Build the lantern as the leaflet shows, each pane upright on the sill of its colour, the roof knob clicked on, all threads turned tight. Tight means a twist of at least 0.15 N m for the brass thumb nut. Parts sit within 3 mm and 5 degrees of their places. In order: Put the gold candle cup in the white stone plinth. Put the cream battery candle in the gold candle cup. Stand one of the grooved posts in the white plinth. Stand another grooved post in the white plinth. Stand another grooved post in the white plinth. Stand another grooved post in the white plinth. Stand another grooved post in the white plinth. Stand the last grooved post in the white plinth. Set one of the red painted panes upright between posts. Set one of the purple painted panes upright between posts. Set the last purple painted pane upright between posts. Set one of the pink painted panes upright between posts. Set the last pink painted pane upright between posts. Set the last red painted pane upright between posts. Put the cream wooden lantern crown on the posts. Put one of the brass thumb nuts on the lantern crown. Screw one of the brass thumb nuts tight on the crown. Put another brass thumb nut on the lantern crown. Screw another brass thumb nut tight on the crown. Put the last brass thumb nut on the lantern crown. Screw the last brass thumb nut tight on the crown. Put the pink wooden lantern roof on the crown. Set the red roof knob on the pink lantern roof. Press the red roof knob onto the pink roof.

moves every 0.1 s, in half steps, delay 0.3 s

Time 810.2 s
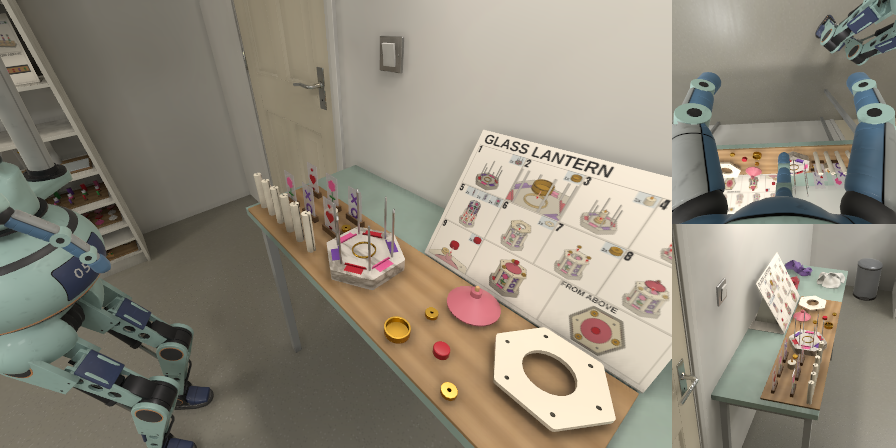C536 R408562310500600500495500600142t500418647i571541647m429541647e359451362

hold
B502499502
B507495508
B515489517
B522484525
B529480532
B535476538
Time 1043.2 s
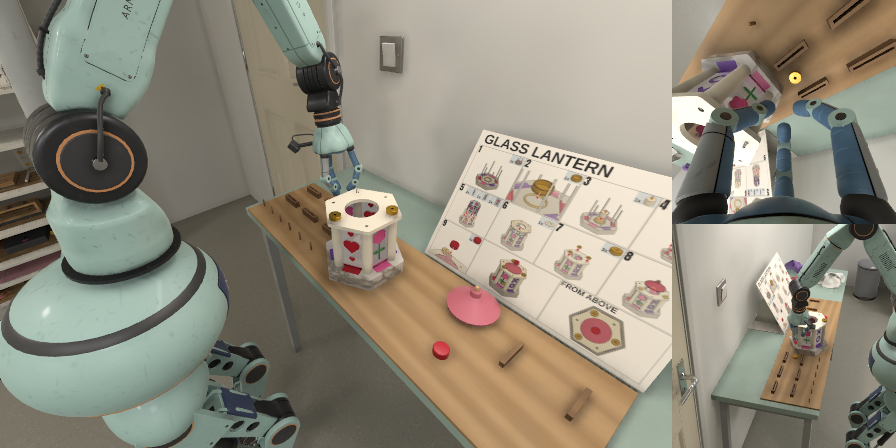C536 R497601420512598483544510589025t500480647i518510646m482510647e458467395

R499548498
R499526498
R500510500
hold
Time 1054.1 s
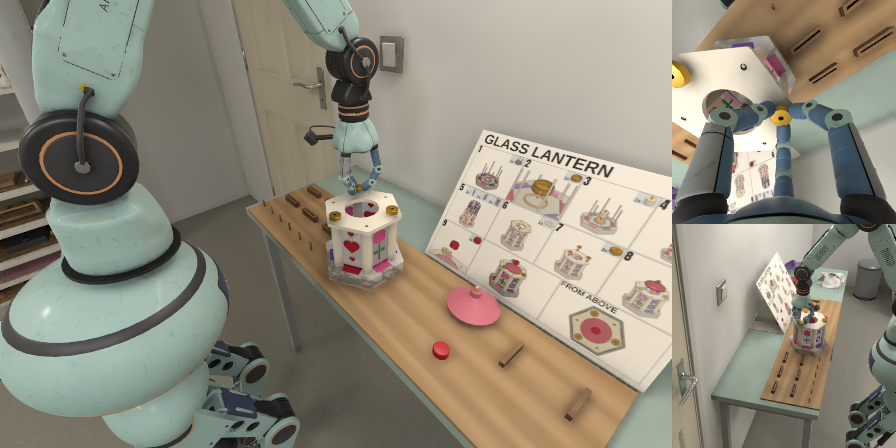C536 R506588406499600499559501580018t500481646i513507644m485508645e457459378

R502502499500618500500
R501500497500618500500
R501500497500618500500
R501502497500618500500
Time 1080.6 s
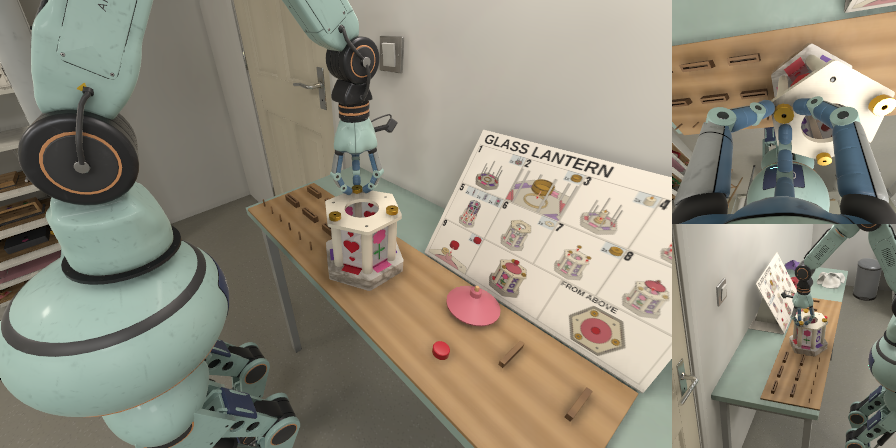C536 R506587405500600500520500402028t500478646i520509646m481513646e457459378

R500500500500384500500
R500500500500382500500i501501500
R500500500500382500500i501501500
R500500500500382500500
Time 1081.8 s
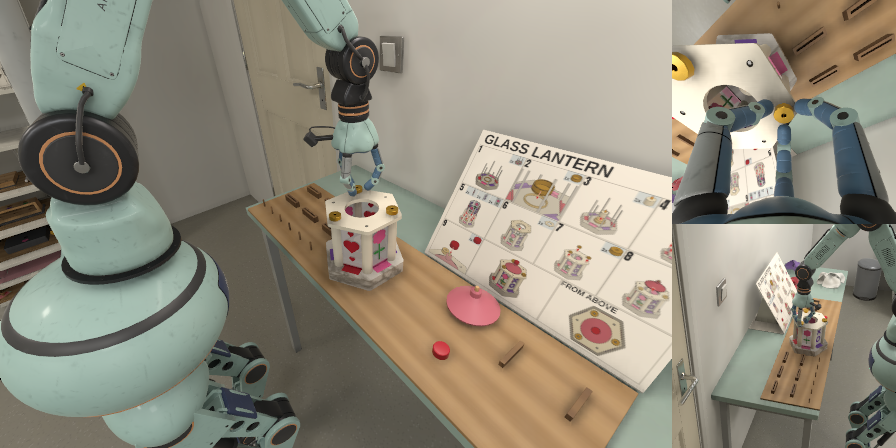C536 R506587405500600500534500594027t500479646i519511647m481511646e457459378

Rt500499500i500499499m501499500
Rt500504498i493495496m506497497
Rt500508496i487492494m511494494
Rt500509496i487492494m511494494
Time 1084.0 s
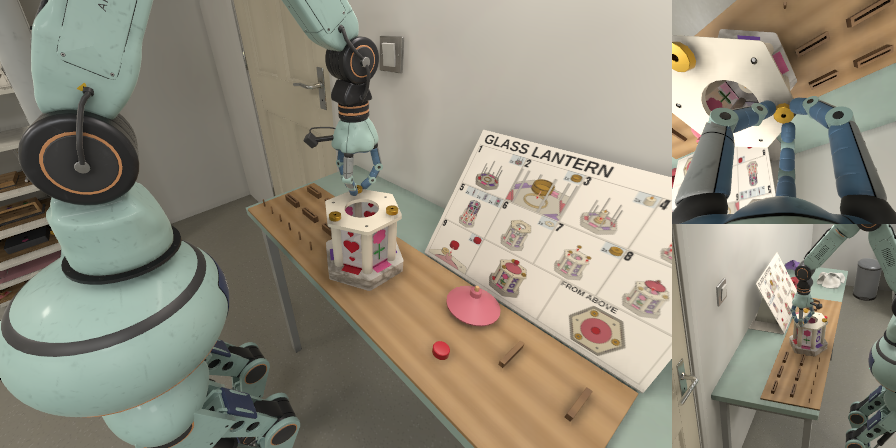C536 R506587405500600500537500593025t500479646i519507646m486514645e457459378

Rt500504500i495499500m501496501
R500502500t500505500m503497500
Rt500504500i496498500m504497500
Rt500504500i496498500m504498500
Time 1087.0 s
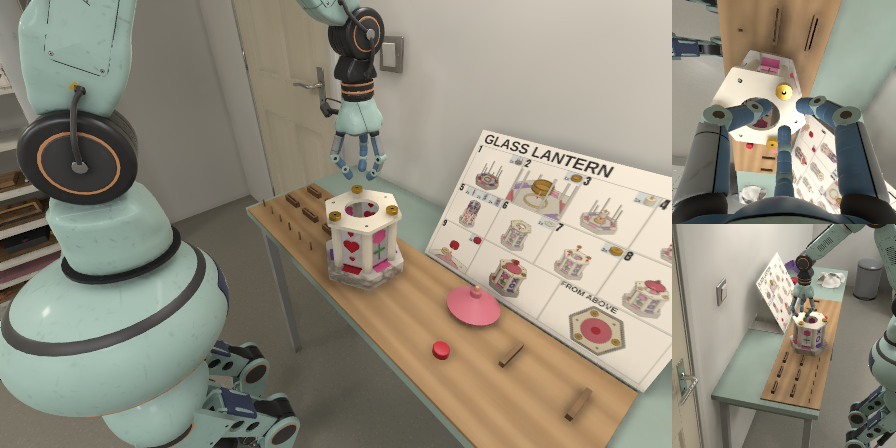C536 R509576402500600500596500529034t500475646i522512646m479513646e452455373

R580546416
R578552417
R576558421
R576562421
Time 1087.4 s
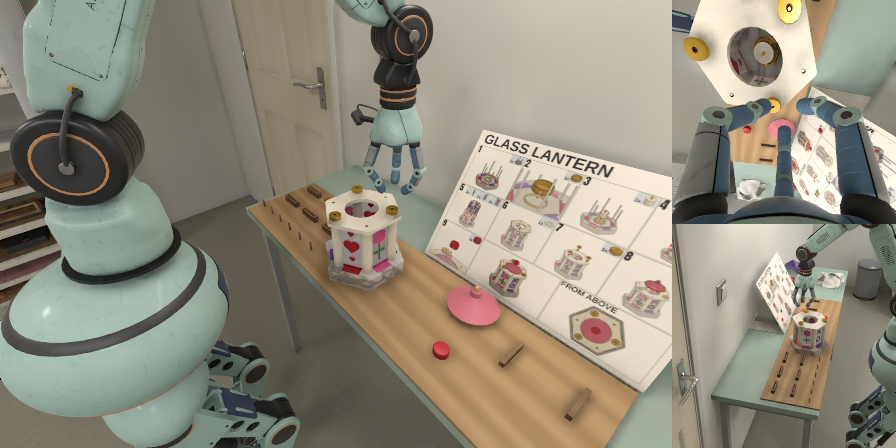C536 R526579385499600500596501529034t500475646i522512646m479513646e462459369

R573566424
R568568429
R555562443
R543554456
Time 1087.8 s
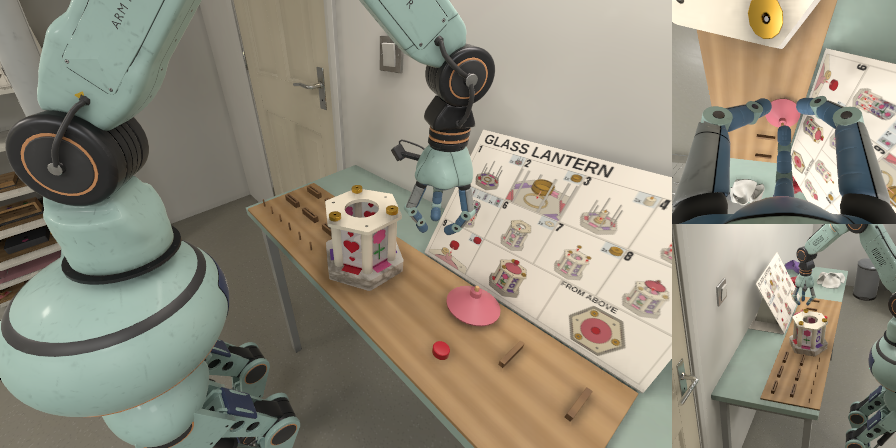C536 R545593365499600500596501529034t500475646i522512646m479513646e482475361

R527542472
R513528485
R506514495
hold
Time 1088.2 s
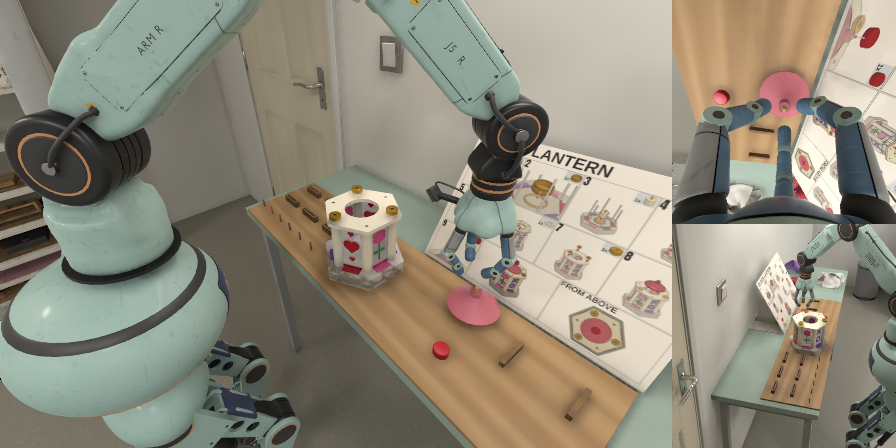C536 R556606353499600500596501529034t500475646i522512646m479513646e492486356

R500502500
hold
hold
hold
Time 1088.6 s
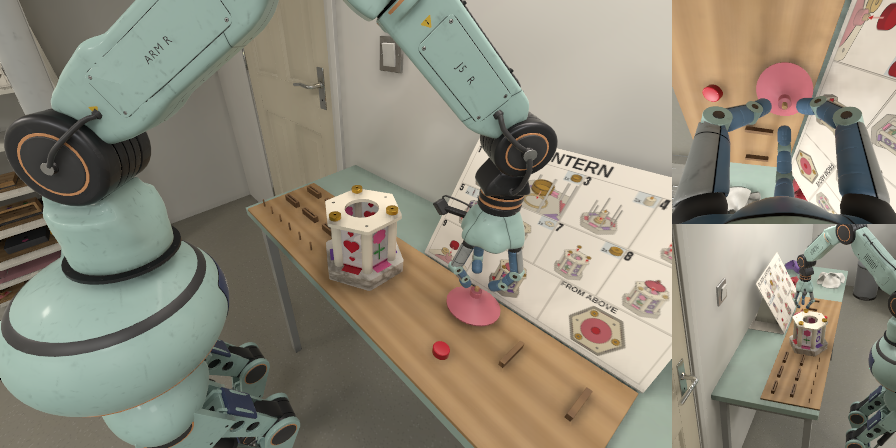C536 R557608352499600500596501529034t500475646i522512646m479513646e493488356

hold
R501512502
R501524502
R503530501
R502526499t500505500i496498500m504497500
R500522500t500503499i498499499m502498499
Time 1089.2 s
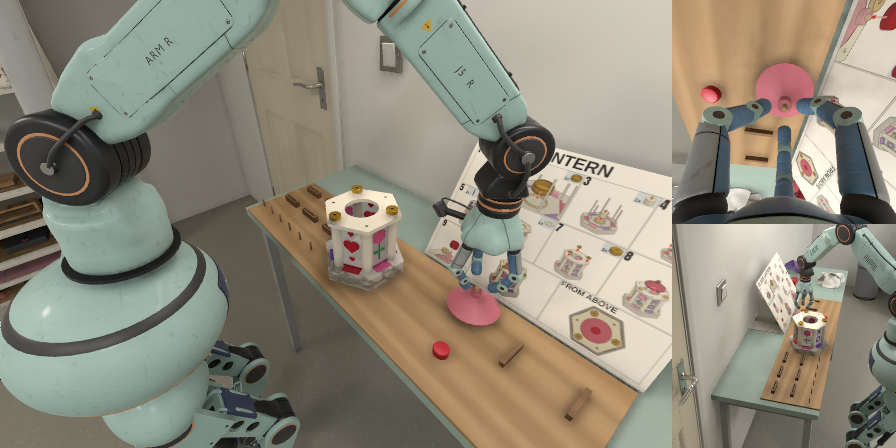C536 R557611352499600500596501529034t500475646i522512646m479513646e494489356

R500516500t500509497i488493495m512492495
Rt500504500i497498500m504498500
Rt500502502i499500502
Rt500496502i504503502m497502502
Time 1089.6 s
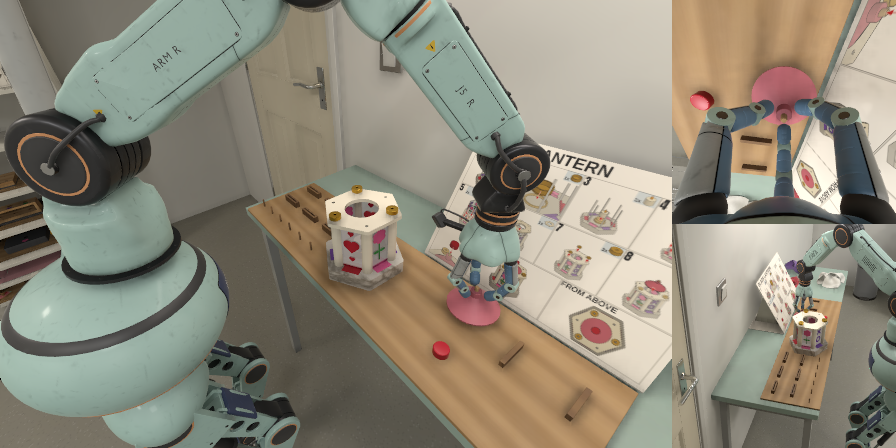C536 R558616352500600500596501529025t500480645i518510645m483510645e496492356

Rt500509496i488494494m511493494
Rt500519490i476486485m523486485
Rt500503501i499499502m501499502
Rt500505498i495497498m506497497
Rt500514492i483490489m518490488
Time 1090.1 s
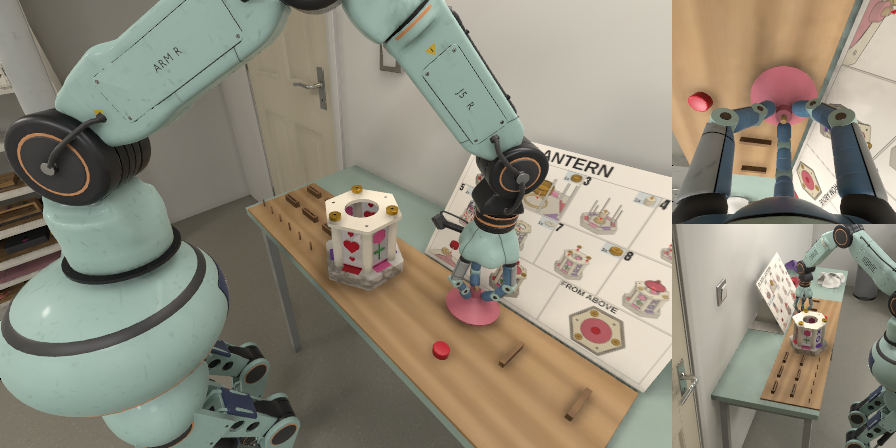C536 R558616352500600500596500529019t500482646i515509645m486508645e496493356

Rt500520488i476486482m524486481
Rt500517490i480488485m521488485
R500496500t500516491i480488486m520489486
R500478500t500517491m521489486
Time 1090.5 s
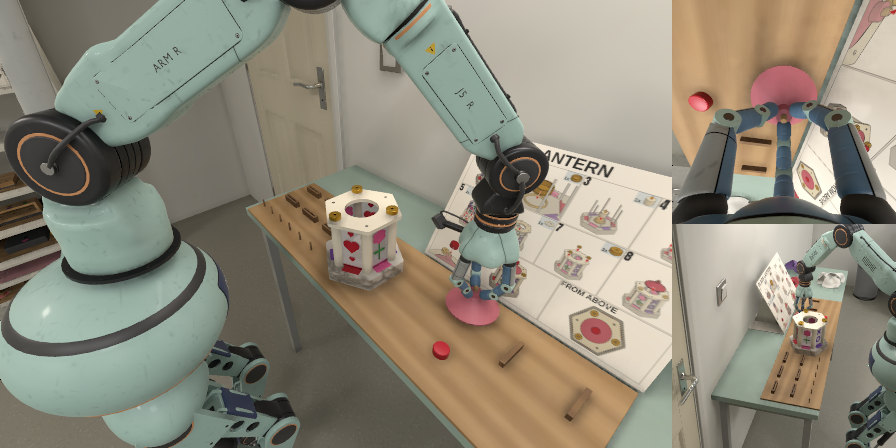C536 R558616352500600500596500529014t500484646i513508645m488507645e496492356

R500456500t500517490i479487485m522488485
R500424500
R495402503
R482392513
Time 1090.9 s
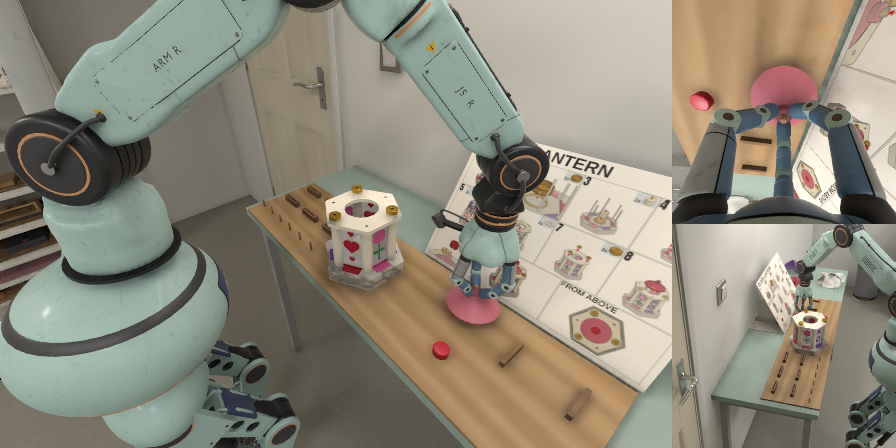C536 R558614352499600500596501529013t500485645i513508644m488506644e495491356

R464394528
R445406543t500518490i478486484m522488484
R430420553
R418436560
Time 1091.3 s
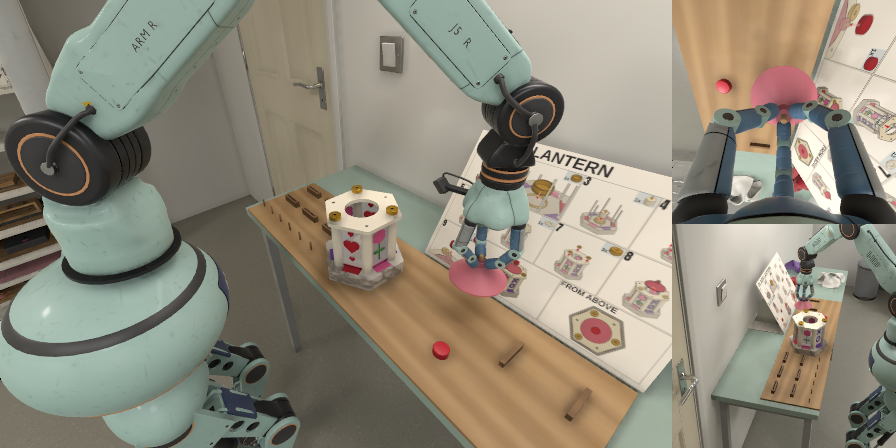C536 R556595353500600500596500529013t500485645i513508644m488506644e487479356

R411448566
R409460569
R409470571
R408482572
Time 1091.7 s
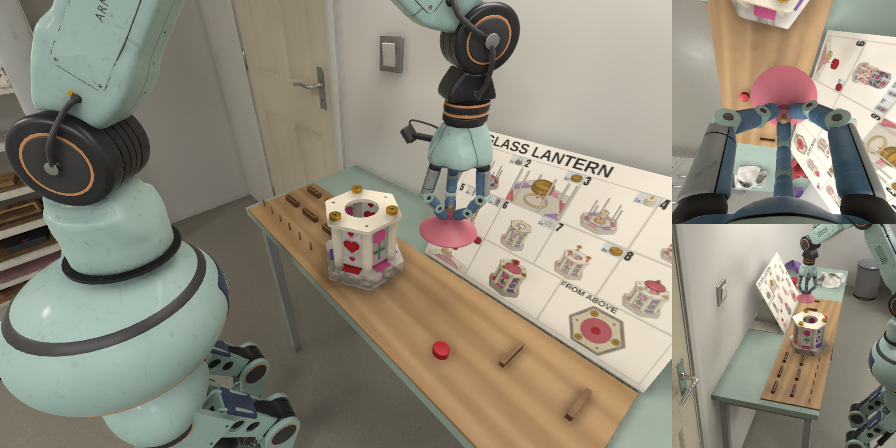C536 R539575366501600499596500529013t500485645i513508644m488506644e466460363

R410494568
R423510558
R442522542
R468526526
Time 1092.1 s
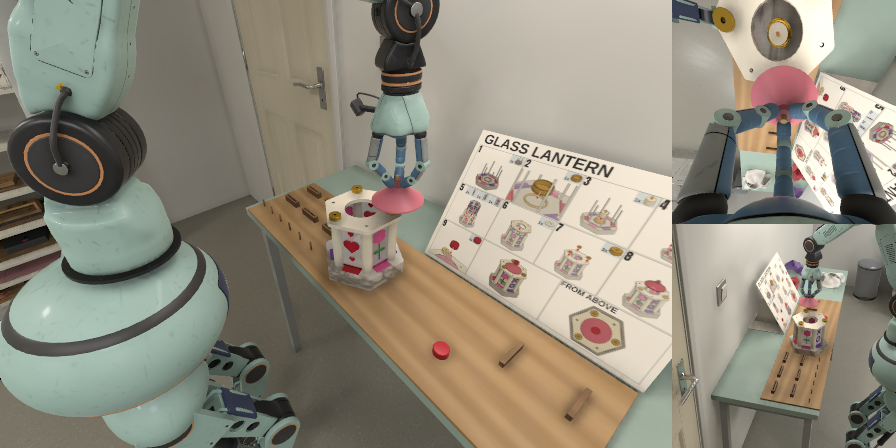C536 R519570381501600499596500529013t500485645i513508644m488506644e450453366

R484524514
R494516505
hold
hold
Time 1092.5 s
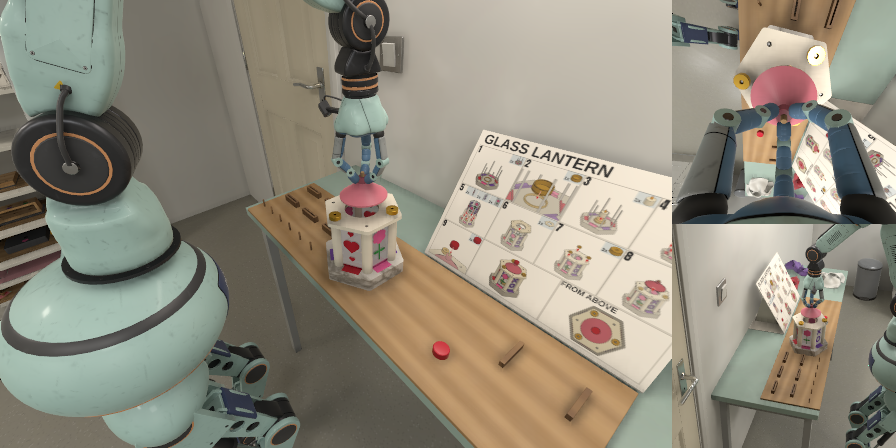C536 R508573388500600499596500529013t500485645i513508644m488506644e448452368

hold
hold
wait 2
R502514499503500501500
R504528498
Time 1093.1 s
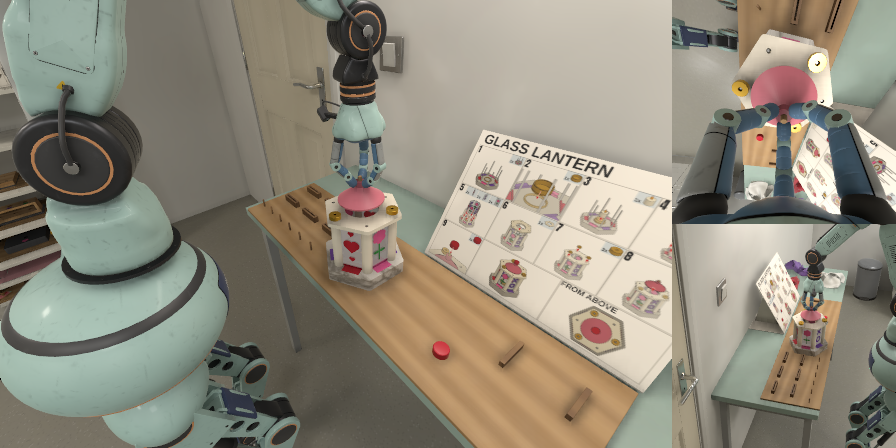C536 R508575389500600499596500529013t500485645i513508644m488506644e449452368

R502528499503500501500
R500520500
R499510498
Rt500519489i477486483m523488484
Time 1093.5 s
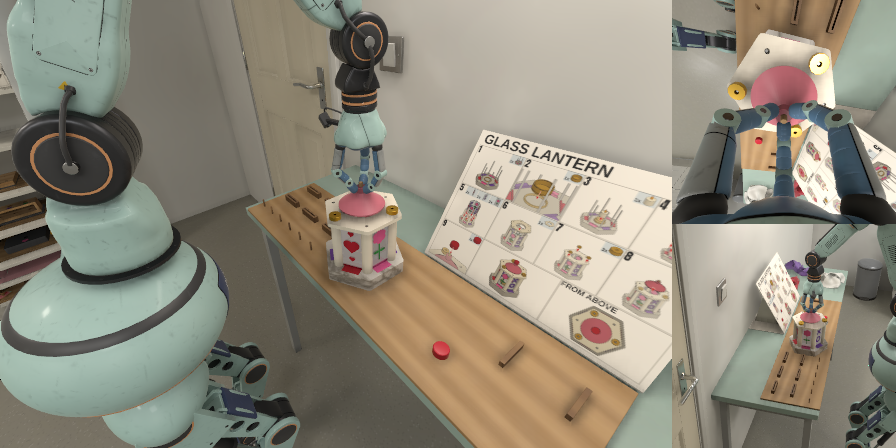C536 R508580389499600501596501529013t500485645i513508644m488506644e452454369

Rt500517490i479486484m521490486
hold
hold
Rt500509496i488492493m511494494
R500500500t500501500i499500500m501500500
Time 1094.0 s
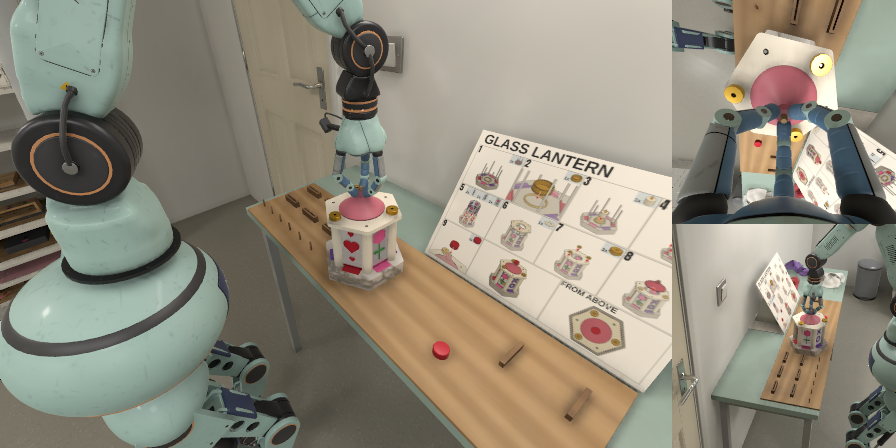C536 R508581389499600501596501529012t500485645i512508644m490506644e453454369

Rt500499500i501501500m499501500
Rt500498499m499501499
Rt500499499i500500499
hold
R500496500
R500480500
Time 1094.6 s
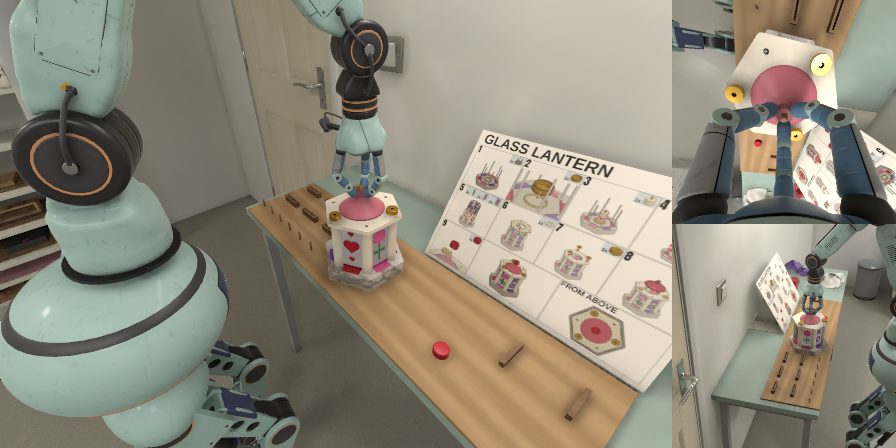C536 R508581389499600501596500529017t500482645i515509645m487507644e453454369

R500462500
R501456497i501500500m498501501
R503462492t500492501i507503501m491505502
R512486474t500491502i508504502m490505503
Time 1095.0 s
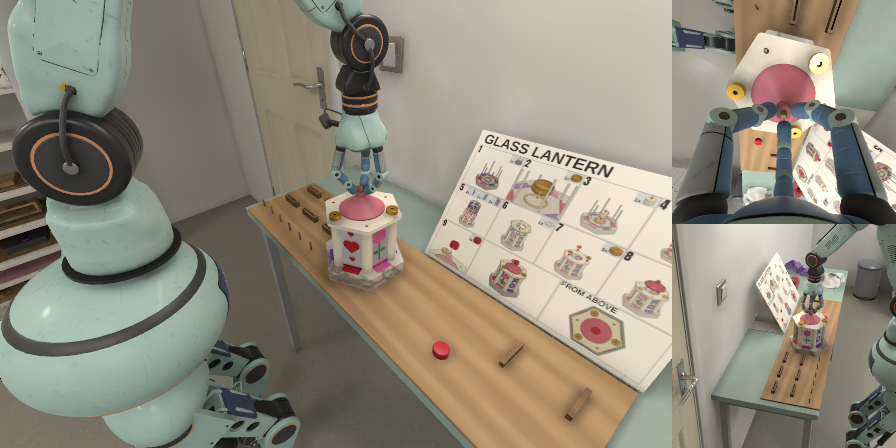C536 R508578389499600501596500529017t500482645i515509644m487508644e451454369

R523510454i507504502m492505502
R534534431m495503501
R541550417
R543562412497500499500t500499500i501500500
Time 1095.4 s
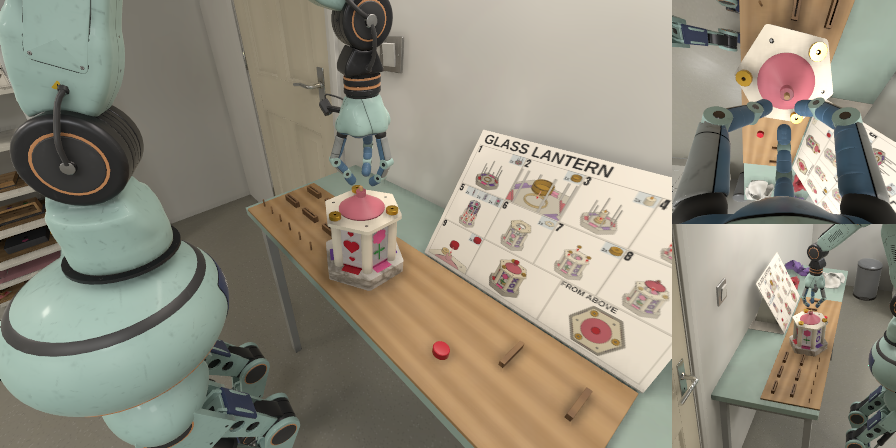C536 R511573383499600502596501529034t500474646i521513646m479512646e449452366

R541566413i501500500
R540568415
R542570414
R541574413
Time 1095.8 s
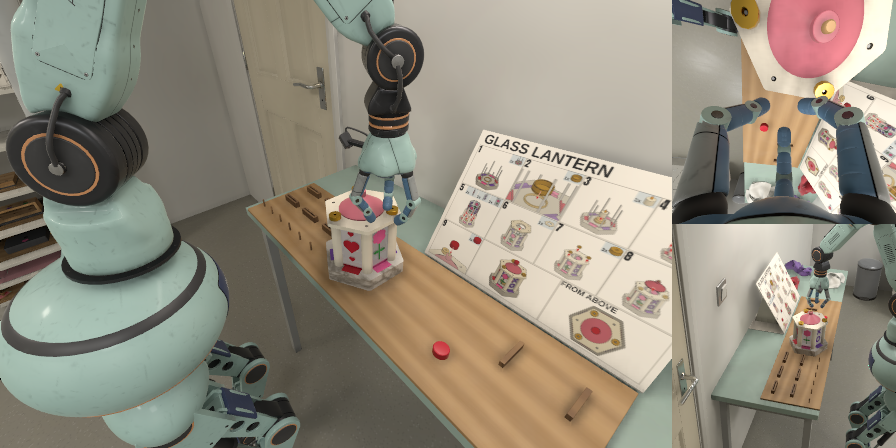C536 R520586364499600501596501529038t500473646i523513646m476514646e462458362

R540574415
R539572418
R537570423496500497500
R531562435
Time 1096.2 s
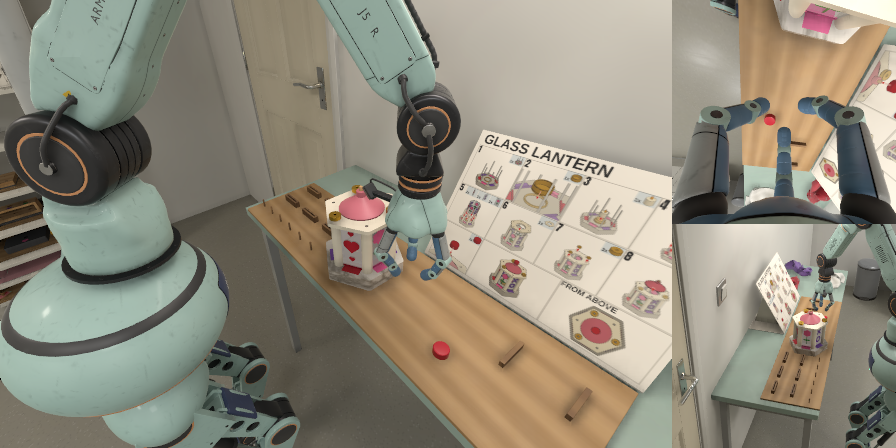C536 R527599348499600501596501529039t500473646i523513646m476514646e474466356

R525550449
R517536466
R510524480
R505514491
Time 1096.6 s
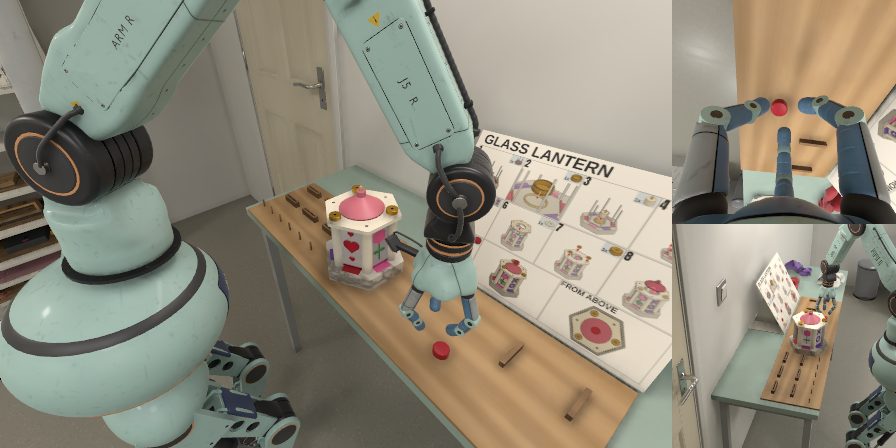C536 R535614333499600500596501529039t500473646i523513646m476514646e486478347

hold
R498500501
hold
hold
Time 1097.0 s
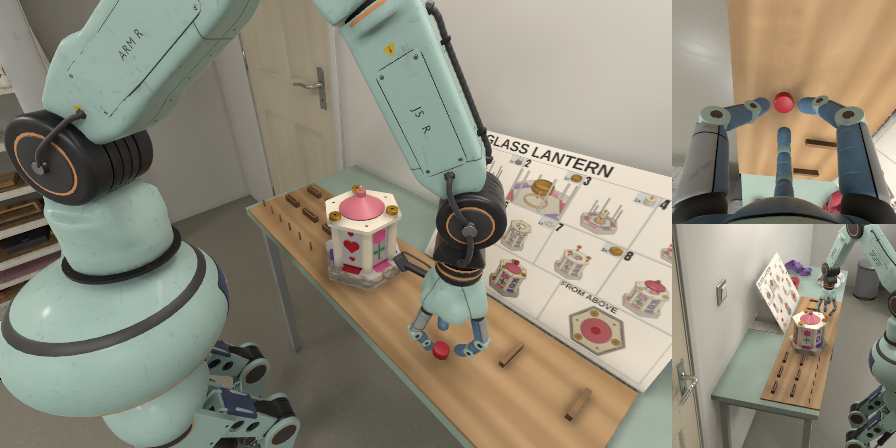C536 R537618329500600500596500529039t500473646i523513646m476514646e490484343

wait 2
R500516500
R501532502t500505500i496498500m504497500
R501534502
R500524500t500505500
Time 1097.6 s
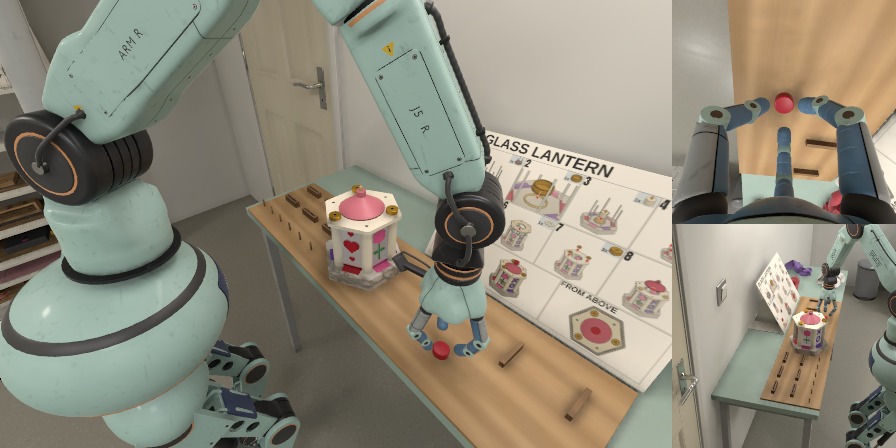C536 R537618329500600500596500529039t500473646i523513646m476514646e491485343

R497514499t500504500i496498500m504498500
R500504500t500502499i497498499m504498499
Rt500509496i488493494m512493494
Rt500503499i497498499m503498499
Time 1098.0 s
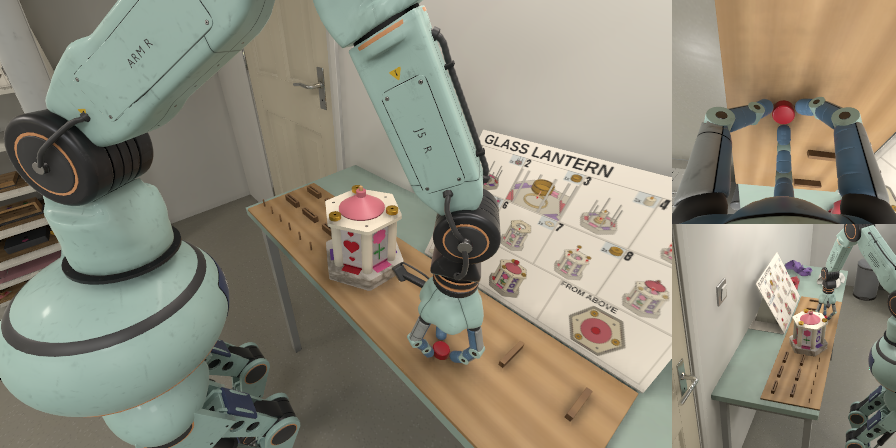C536 R537625329500600500596500529030t500477646i520512646m480512646e493488343

Rt500508497i491495496m509495496
Rt500513495i484492493m516491492
Rt500515493i482490490m519489489
Rt500513494i483491491m517490490
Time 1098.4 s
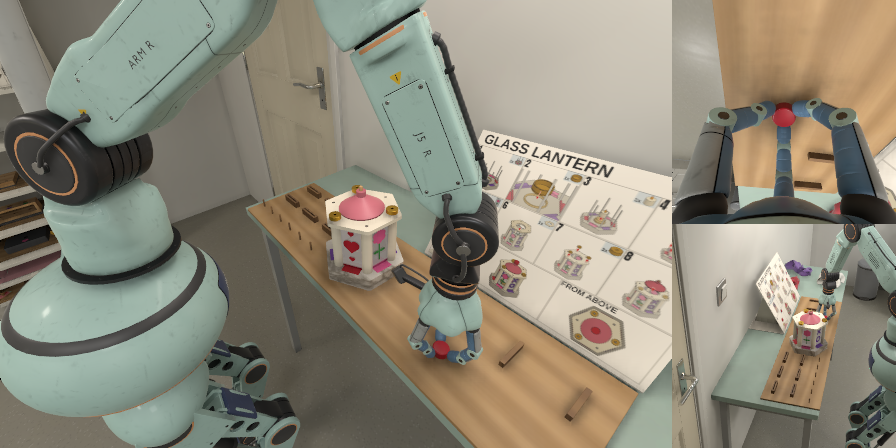C536 R537625329500600500596500529024t500480646i517510645m483510646e493488343

R500496500t500511495i486492493m515491492
R500480500t500510495i487493493m513492493
R499458503t500510496i487493494
R492430515i488493494m512492494
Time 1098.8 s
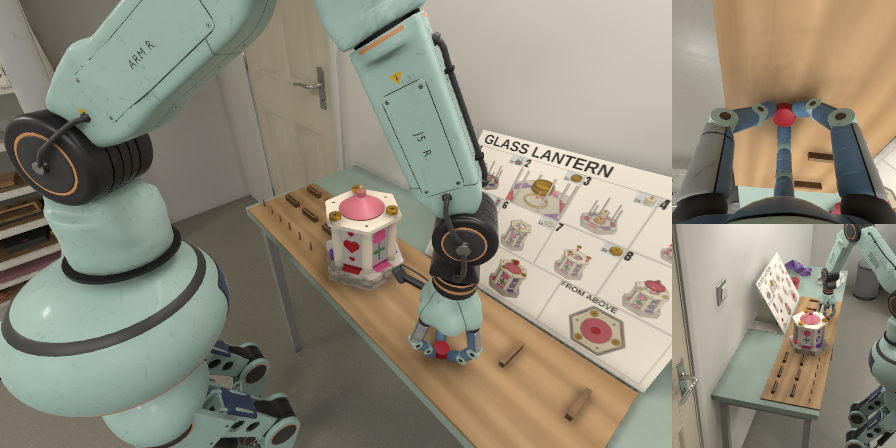C536 R537625329500600500596500529022t500481646i517510645m483510646e493488343

R484412532t500509496
R475406551i488494494
R470412564i489494495m511493495
R464418574
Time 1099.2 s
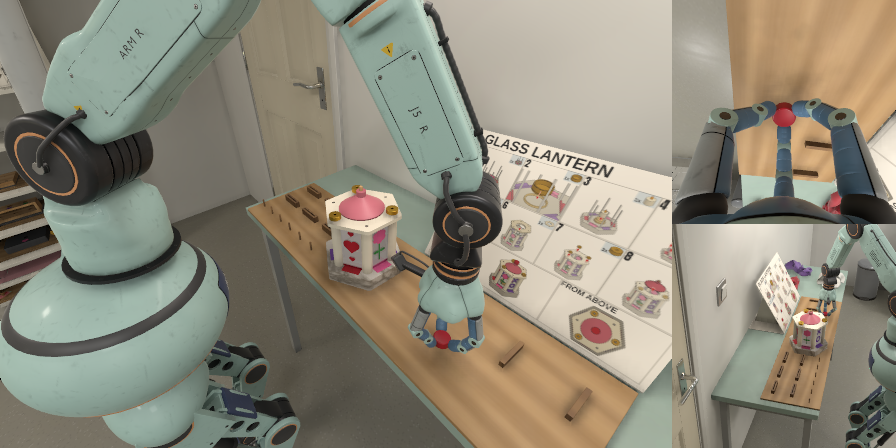C536 R536616330500600500596500529023t500481646i517510646m483510646e489482344

R460424580t500509496
R458430586i490494495
R458436590t500508496
R457442593t500508497m510493495
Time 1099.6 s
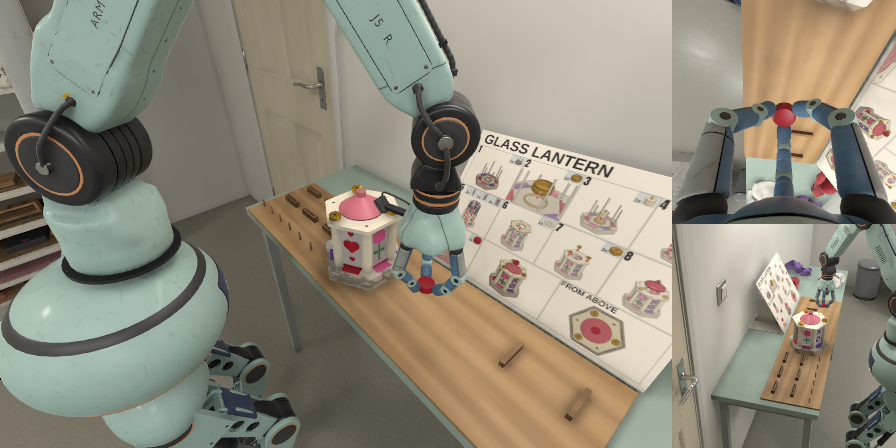C536 R528594346500600500596500529023t500481646i517510646m483510646e471463355

R455444594
R455450594
R456458591
R461470582
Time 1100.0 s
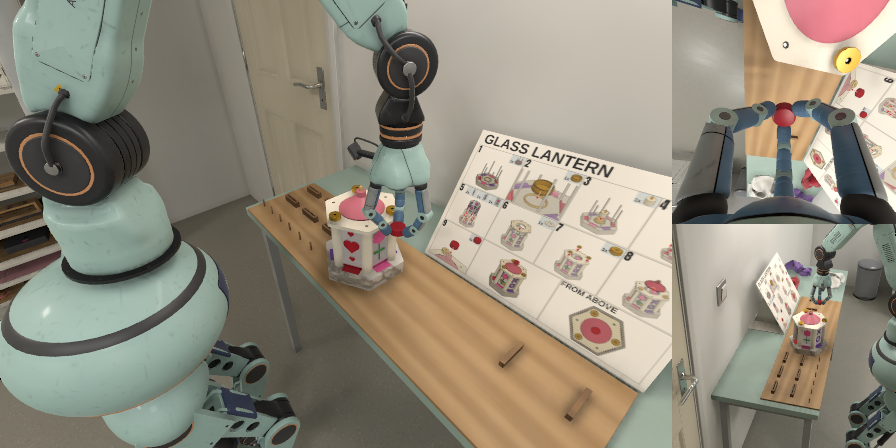C536 R519580365501600499596500529023t500481646i517509646m483510646e456455363

R470482567i491496496m510494495
R480496547
R489506527m509495495
R494508511t500507497i492495496m509495496
